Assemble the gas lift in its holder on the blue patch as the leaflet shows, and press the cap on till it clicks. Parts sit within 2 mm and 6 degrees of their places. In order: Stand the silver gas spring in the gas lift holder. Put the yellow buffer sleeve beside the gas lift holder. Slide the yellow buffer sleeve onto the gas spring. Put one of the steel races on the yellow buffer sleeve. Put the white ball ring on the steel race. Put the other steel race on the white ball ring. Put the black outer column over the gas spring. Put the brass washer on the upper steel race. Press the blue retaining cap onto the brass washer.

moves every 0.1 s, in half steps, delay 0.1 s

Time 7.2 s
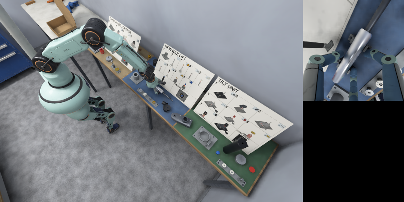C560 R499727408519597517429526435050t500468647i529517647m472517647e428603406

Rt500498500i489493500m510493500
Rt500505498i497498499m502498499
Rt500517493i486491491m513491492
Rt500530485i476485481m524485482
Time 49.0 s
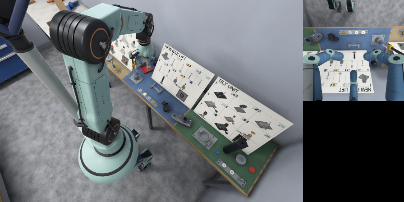C560 R487650398500600499478500598051t500466635i529517635m471517634e457552325

B499494500
hold
hold
hold
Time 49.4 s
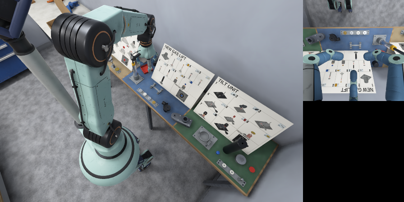C560 R489650395500600499478500598051t500466635i529517635m471517634e459552322

hold
hold
R490532503508500496500t500506498i496497498m504497498
R480568508519500491500
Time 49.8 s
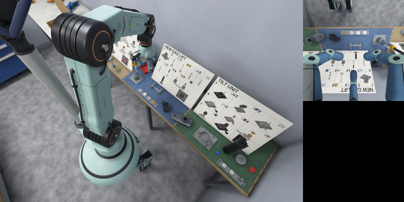C560 R489651396500600500478500598051t500467635i529517634m471517634e459552322

R474588509527500490500
R471594509531500488500t500501499i497498499m503498499
R471598509527500490500
R473598510522500493500i498499500m502499500
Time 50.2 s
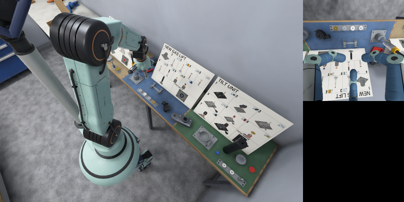C560 R483670398508598519478483596040t500472632i525514633m476514632e458552323

R472598512511500498500t500502500
R471598514500500503500
R472598515491500506500
R474598516484500508500
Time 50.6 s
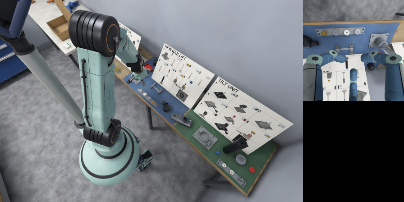C560 R477692401508597524478478595037t500474632i523513633m477513632e461558336

R474596516479498509500
R474594513477498508500
R479578512478500507500
R483560510481502506500
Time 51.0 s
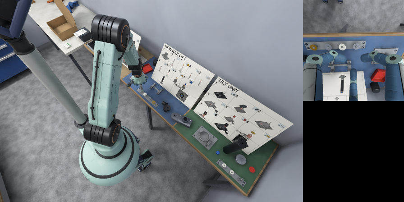C560 R471713404502600508478493597037t500474632i523513633m477513632e464572356

R489534505488500504500
R496512502
R500502500499500502500
hold
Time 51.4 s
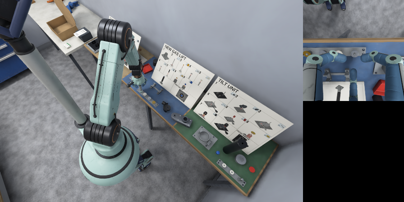C560 R469719405500600500478500598037t500474632i523513633m477513632e464579364

hold
hold
R500516503
R501532506
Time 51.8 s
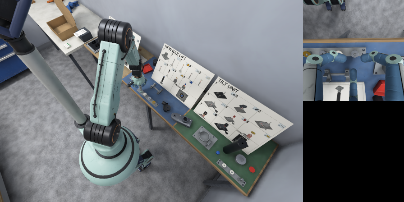C560 R469720405500600500479500598037t500474632i523513633m477513632e465580364

R501536506
R499534504
R499530502501500498500
R500526500
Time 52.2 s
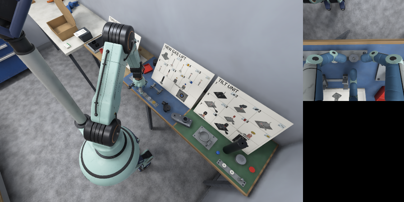C560 R469727406500600500479500598037t500474632i523513633m477513632e465585369

R500516500
R500508500
hold
hold
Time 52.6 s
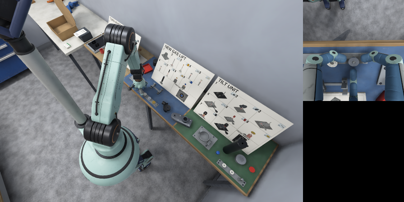C560 R469731406500600500479500598037t500474632i523513633m477513632e466588371

hold
Rt500504500i496498500m504498500
hold
Ri496498500m504498500
Rt500503500i496498500m504498500
Ri496498500m504498500
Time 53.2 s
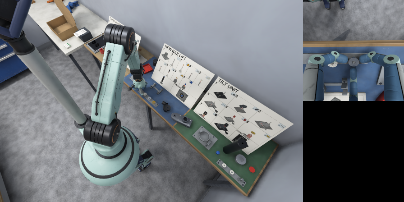C560 R469731406500600500478500598029t500477632i520511633m481511633e466588371

Rt500503500i496498500m504498500
Rt500503500i496497500m504497500
Rt500504500i496497500m504497500
Rt500504500i499500500m500500499
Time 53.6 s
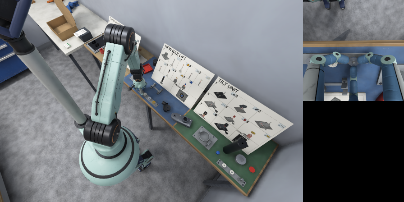C560 R469731406500600500479500598021t500480632i516509633m485509633e466588371

Rt500499500i498500499m501500499
Rt500501498i496498497m504498497
Rt500502498i495496496m506497497
R499484502506500499500i495497497
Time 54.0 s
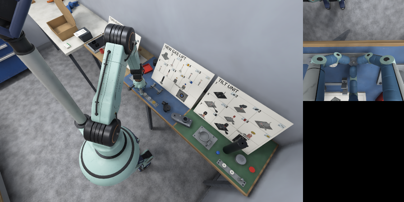C560 R469730406500600500479500598018t500482632i514508632m485508632e466588371

R498452503514500498500
R496422509521500495500m504498498
R493408520522500493500
R491404530522500493500
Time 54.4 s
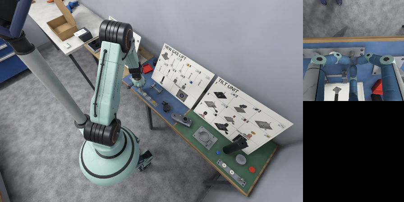C560 R469721407502600509478491597017t500482632i514508632m486507632e464580364

R489404534522500496500
R491404530520500497500
R491402530517500497500
R490402532513500499500
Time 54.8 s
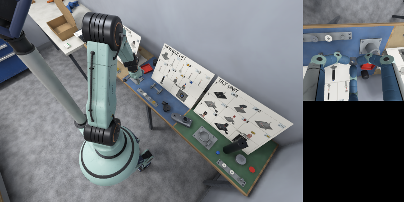C560 R467699414506596526478476595017t500482632i514508632m486507632e459566351

R490404535
R491402537496500502500
R492404536484500506500
R490408545474498506500
